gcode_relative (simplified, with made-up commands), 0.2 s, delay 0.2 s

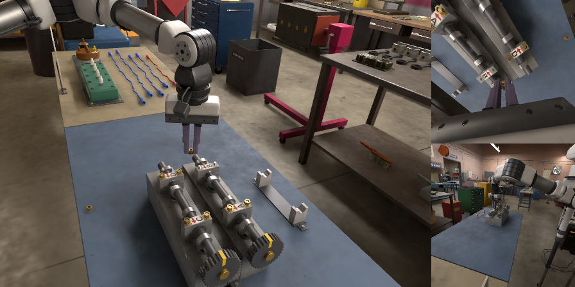R 705 -267 153, -1 1 -100, -80 60 1, 9. Base. Camera 357 -744 530, 56 64 -52, 77 -63 6

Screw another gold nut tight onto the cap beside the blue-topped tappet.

G91 G1 X0.4 Y-4.4 Z0.1 A0.0 B0.3 C1.4 S0.0
